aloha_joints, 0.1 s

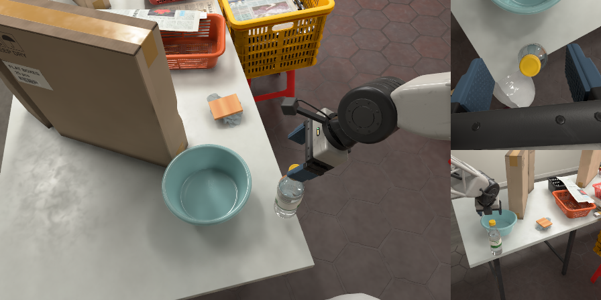R joints 2 1 36 89 28 28 134, 894 4 1023, 49 20 -85, 38 -93 0, 79. Camera 831 368 1597, 30 -45 -84, -87 -49 -4
[0.042, 0.011, 0.628, 1.547, 0.484, 0.485, 2.337, 0.84]

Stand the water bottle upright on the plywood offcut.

[0.041, 0.024, 0.653, 1.548, 0.519, 0.452, 2.299, 0.84]
